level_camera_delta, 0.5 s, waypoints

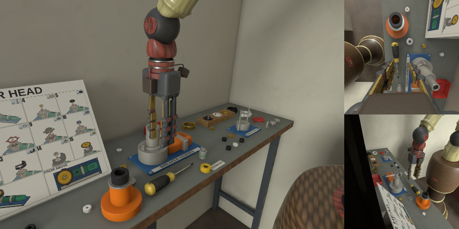R -25 265 527, -1 100 0, -72 -1 69, 45. Camera 411, 1 36 93, 100 -3 0

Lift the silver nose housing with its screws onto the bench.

R474440600499507500500
